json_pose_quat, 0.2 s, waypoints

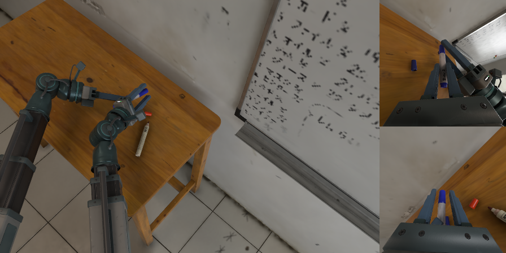R 696 -240 71, 81 -48 -35, -52 -28 -81, 34. L 670 -176 71, -2 -94 -35, -50 -29 82, 16. Camera 63 -290 1032, 46 -8 -89, -8 -100 5
{"right": {"position": [0.696, -0.240, 0.071], "rotation": [0.143, -0.578, 0.584, -0.552], "gripper": 0.034}, "left": {"position": [0.670, -0.176, 0.071], "rotation": [0.554, 0.792, -0.216, 0.139], "gripper": 0.016}}

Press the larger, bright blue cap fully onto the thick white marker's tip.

{"right": {"position": [0.693, -0.241, 0.074], "rotation": [0.144, -0.578, 0.584, -0.552]}, "left": {"position": [0.670, -0.175, 0.072], "rotation": [0.555, 0.789, -0.219, 0.146], "gripper": 0.013}}
